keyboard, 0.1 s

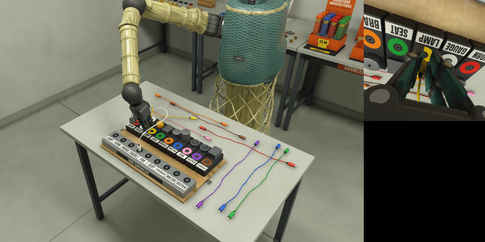R -177 930 1203, 21 95 24, -76 0 65, 14. Base. Camera 1034, -1 60 80, 100 1 0

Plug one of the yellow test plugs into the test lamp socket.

> x14
